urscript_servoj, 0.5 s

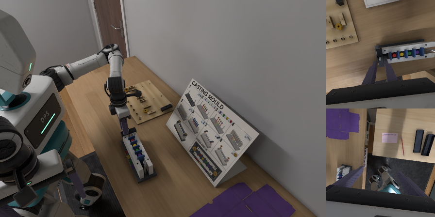R joints 144 62 -101 110 -52 115 -71, 320 -300 314, 0 0 -100, -82 -57 0, 128. L joints 101 41 -90 117 -79 93 -73, 381 142 113, 0 1 -100, 50 -87 0, 28. Torso joints 330. Base. Camera 599 -490 822, -4 74 -67, 100 6 0
servoj([2.5138, 1.0804, -1.7708, 1.9121, -0.9125, 2.0082, -1.2439]) # right
rq_move(0) # right
servoj([1.7661, 0.7100, -1.5662, 2.0481, -1.3819, 1.6247, -1.2782]) # left
rq_move(200) # left
set_torso([0.330])
set_base([0.000, 0.000, 0.0000])

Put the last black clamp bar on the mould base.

servoj([2.5142, 1.0805, -1.7707, 1.9112, -0.9124, 2.0090, -1.2445]) # right
servoj([1.8103, 0.9166, -1.5719, 1.9431, -1.3698, 1.6949, -1.5377]) # left
rq_move(190) # left
set_base([0.000, 0.000, 0.0001])
